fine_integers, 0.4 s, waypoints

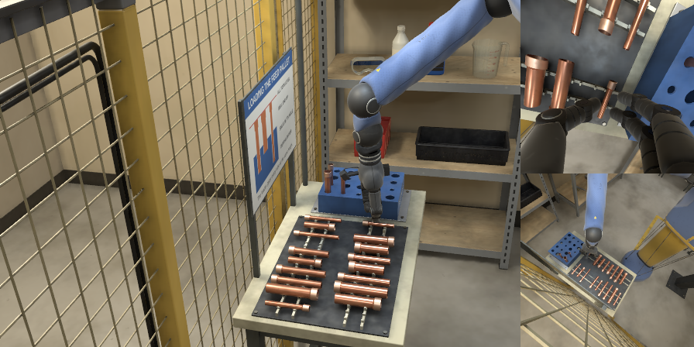R 746 -363 66, -2 -15 -99, 54 -84 11, 21, tips 0 -22 177, 15 26 178, -15 15 178. Base. Camera 140 1022 976, 52 -72 -46, -83 -55 -7
74604,-36258,6579,28850,8363,-910,2055,0,-2249,17693,1517,2618,17810,-1517,1493,17821,0,0,0

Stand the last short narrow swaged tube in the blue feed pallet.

74881,-36674,4579,28840,8310,-903,2052,0,-2242,17698,1517,2607,17803,-1517,1478,17825,-3,0,1
